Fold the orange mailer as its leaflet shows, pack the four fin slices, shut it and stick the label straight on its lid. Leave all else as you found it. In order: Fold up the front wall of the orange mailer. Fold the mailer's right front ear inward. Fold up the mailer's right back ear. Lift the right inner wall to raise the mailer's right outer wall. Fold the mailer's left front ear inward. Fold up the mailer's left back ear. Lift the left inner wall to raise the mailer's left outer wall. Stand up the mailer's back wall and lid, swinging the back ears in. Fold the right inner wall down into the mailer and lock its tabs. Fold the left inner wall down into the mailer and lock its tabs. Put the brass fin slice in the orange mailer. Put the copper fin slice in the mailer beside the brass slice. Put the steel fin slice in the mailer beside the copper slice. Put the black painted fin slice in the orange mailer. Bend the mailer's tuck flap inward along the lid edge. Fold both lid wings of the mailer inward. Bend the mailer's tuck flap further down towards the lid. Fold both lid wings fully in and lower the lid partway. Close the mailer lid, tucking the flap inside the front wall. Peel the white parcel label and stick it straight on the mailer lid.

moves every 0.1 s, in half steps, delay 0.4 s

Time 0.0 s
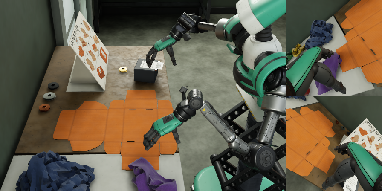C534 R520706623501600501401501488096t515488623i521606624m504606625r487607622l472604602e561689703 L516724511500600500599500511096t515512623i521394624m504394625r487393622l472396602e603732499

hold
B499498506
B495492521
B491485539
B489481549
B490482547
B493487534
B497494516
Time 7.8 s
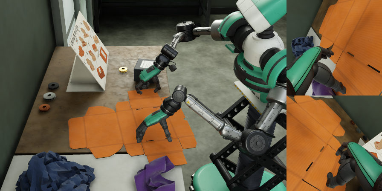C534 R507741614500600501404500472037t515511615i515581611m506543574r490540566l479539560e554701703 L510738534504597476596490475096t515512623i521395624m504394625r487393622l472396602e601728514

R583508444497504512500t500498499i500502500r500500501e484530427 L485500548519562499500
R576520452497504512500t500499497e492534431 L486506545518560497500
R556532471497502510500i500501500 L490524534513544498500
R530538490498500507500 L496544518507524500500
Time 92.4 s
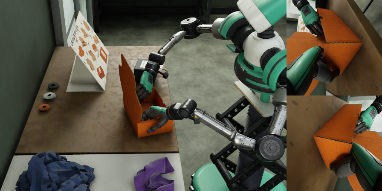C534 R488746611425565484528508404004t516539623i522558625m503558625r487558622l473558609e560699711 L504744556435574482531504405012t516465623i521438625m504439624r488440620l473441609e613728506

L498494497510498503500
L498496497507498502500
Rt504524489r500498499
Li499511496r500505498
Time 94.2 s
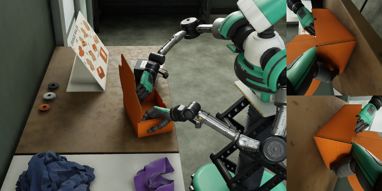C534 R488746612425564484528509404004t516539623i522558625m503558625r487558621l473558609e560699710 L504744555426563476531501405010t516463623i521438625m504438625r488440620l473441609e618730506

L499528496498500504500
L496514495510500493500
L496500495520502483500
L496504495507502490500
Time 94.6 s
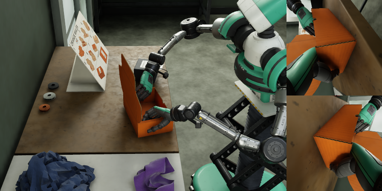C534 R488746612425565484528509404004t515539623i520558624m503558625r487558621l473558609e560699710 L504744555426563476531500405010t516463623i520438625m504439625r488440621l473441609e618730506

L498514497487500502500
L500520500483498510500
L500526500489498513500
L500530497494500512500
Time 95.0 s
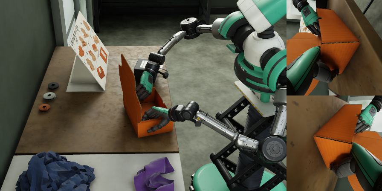C534 R488746612426565484528509404004t515539623i520558624m503558625r487558621l473558609e560699710 L504744555432571482531506405009t515462623i520439625m504439624r487439621l473440609e616729505

L500532497493500510500
L500534497
L500534497494502509500
hold
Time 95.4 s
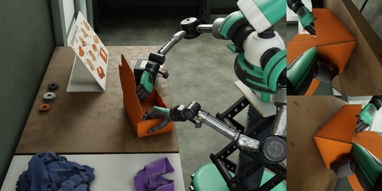C534 R488746612425565484528509404004t515539623i520558624m503558625r487558621l473558609e560699710 L504744555427564476532501405008t516462623i520439624m504439624r488439621l473441609e617730505

hold
L494518499496502498500t502481492i500511497m500506498
L490506503498502487500t501493498i500504499m500502499
L489504505499502481500t500501500i500499500m500499500r500499500l500499500
L493506508499502478500t500501500m500498500r500498500l500498500
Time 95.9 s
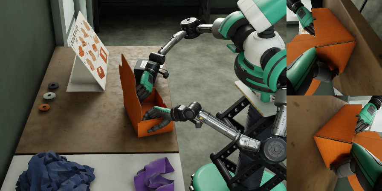C534 R489746612425565484528509404004t515539623i520558624m503558625r487558621l473558609e560699710 L505744555426563475532500405008t516462623i520439624m504439624r488439621l473441609e618730506

L496510505498500477500t500501499i500498500m500497500r500497500l500497500
L498512504498500477500i500498500m500498500
L498512504497500480500m500500501
L497510502495498486500t501498500i500501500m500501500
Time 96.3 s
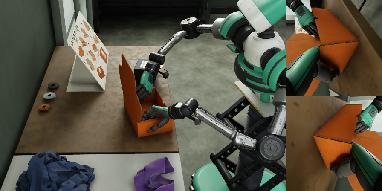C534 R489746612426565484528509404004t515539623i520558624m503558625r487558621l473558609e560699711 L504744556433570475531496405011t516465624i520439625m504439624r488440621l473440609e613728506

L497506502497498492500i500502500
Lt501497500i500502500
Li500502500
Lt501497499
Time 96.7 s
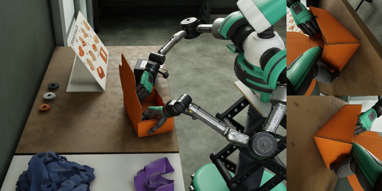C534 R488746612426565484528509404004t515539623i520558624m503558625r487558621l473558609e560699711 L505747556446580474530489405016t515467623i520436625m504437625r488437621l473438609e607726508

Rt503524489r501499500 Lt500502501i501498501m500501501r500501501l499501501
Lm500503501r500503501l499503501
L497502500l500504500
L499502498t500501500i500499500m500505500r500505500l500506500
L498502497t500493498i500504499m500501499r500504500l500502500
L499500496506500501500t501481494i499510497m500504498
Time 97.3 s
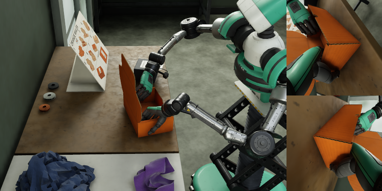C534 R488746612426565484528509404004t515539623i520558624m503558625r487558621l473558609e560699711 L505747556448581472530487406015t516467624i520437625m504438625r488437621l473438609e605726509

L498498494514500505500t503472489i499516495m500507496
L499498496518500507500t503476490m500509496r501505498l500499500
L498496497519500506500t503476489i500514495m500509496r501507497
L499496498518500504500r501508497
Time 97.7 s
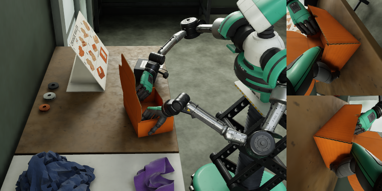C534 R488746612426565484528509404004t515539623i520558624m503558625r487558621l473558609e560699711 L505747556448581473530487406015t515468624i521437625m504440626r488442622l472443609e605726508

L499494498516500505500t504477490m501508497r500507497l500503499
L499496496516500505500
L499496496516498505500
L499496496514498505500r501508497
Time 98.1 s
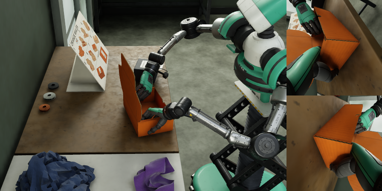C534 R488746612425565484528509404004t515539623i520558624m503558625r487558621l473558609e560699711 L505747556445582482530499405004t515461622i521442624m504442624r488442622l472441610e609727507

L498494494512498506500i499509496
Li499508497
Lt505475489r501509496
hold
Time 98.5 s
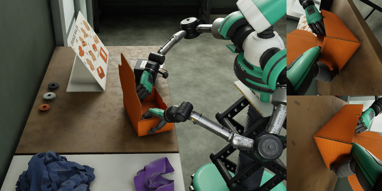C534 R488746612426565484528508404004t515539623i520558624m503558625r487558621l473558609e561699711 L505746556443582491530510405004t515462623i521444624m505442625r487441622l472440610e612728506

hold
L498502497490500507500
L496504498477498512500
L495506496473498517500
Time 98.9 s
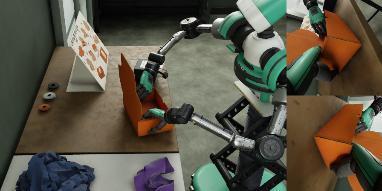C534 R488746612425565484528508404004t515539623i520558624m503558625r487558621l473558609e560699711 L505746556443582494530514406004t515463623i521444624m505443625r487441622l473439610e613729506

L494506495477498519500
L496508495482498523500t502476489
L498508494488498524500t500475489i499512496m500509496
L499512496491498524500
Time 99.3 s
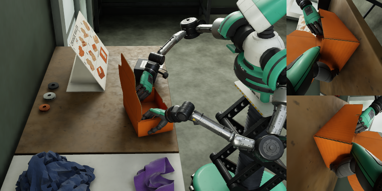C534 R488746612425565484528509404004t515539623i520558624m503558625r487558621l473558609e560699711 L505746555440578485530505405004t516462623i521444624m505443625r487442622l473441609e613728506

L499516496492500526500t496475489
L500518493492500523500
L500520493t498472487i499513495m500507497r501503499
hold
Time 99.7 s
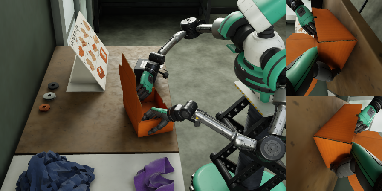C534 R488746612425564484528509404004t515539623i520558624m503558625r487558622l473558609e560699711 L504746555432570478531499405004t521462623i521443625m505443625r487443622l473443609e615729506

hold
R493500498 L493502490497502510500
R489486488500500500500 L485488486500500503500
R478484477 L473484477501500504500e491496501
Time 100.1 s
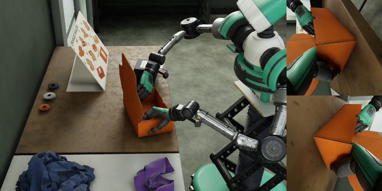C534 R488746612425564484528509404004t515539623i520558624m503558625r487558622l473558609e560699711 L504745555430567475532499405004t521463624i521444625m505443625r488443622l472443609e616730506

R472488468 L470490470
R469494461 L466498463499502508500t503473487i500514493m500508496
R464498457498502501500 L460498460
R460500455 L458500456
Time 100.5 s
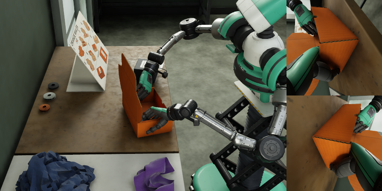C534 R487745610426565484528509404004t515539623i520558624m503558625r487558622l473558609e559699710 L502744554432569475532498405004t518462624i520443625m505443625r488443622l472443609e614729506

R460500455500502500500 L455502456501500502500t504472487
R460500455e469502448 L455500456
R460500455 L458498456502502499500
R461500457 L458500456t504472487i499513495r500503499
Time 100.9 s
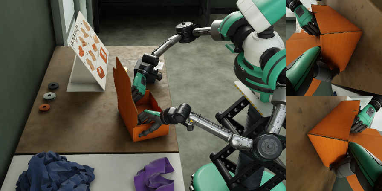C534 R479744602425564484527508404004t515538623i520557624m503558625r487558622l473558609e554702702 L494743546429566476531499405004t517462624i521443624m504443625r488443622l472444609e611727506

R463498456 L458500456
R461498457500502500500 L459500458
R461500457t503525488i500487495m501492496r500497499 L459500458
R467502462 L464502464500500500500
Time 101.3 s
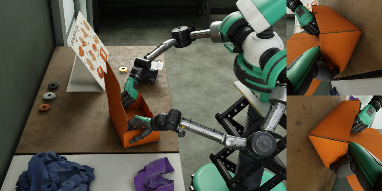C534 R470744593425565485527509404004t515538623i520557624m503558625r487558622l473558609e547703691 L485743536429567477530499405004t518462624i521443624m504443625r488443621l472444609e605724507

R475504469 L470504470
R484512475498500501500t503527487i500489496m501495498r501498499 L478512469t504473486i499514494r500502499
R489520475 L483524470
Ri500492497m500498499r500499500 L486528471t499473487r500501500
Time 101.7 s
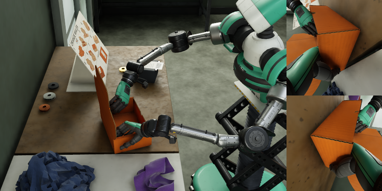C534 R461744585425565486526509404004t515537623i520556624m504556624r487557621l473558609e543703679 L476743528429567478529499404004t520462624i521443625m504443625r488443621l472443609e598720509

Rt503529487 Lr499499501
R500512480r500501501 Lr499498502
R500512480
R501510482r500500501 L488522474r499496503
